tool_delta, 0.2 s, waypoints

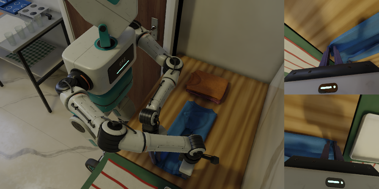R 187 997 382, 0 100 -1, -47 0 -88, 16. L 58 995 445, 15 96 -26, 86 1 51, 16. Base. Camera 1013, 0 77 64, 100 1 0

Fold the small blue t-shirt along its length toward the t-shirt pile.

R500502503500500500496 L501499504500500500496 B500500500
